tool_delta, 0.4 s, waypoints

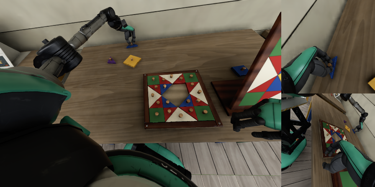R 274 315 51, 0 100 0, -86 0 52, 28, tips 15 25 124, 24 68 125, 6 68 125, -10 40 66, -21 39 60. L -106 374 662, 1 100 0, -68 1 -73, 7, tips 15 -33 125, 24 -56 126, 6 -56 126, -10 -40 66, -22 -39 60. Base. Head 30 48. Camera 401, -9 85 52, 99 11 0

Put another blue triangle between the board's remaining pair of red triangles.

R500500500t500500500m500501500r500500499l499500499 L500500499500500500493t500492497i499504498m500502499r500500497l501499498
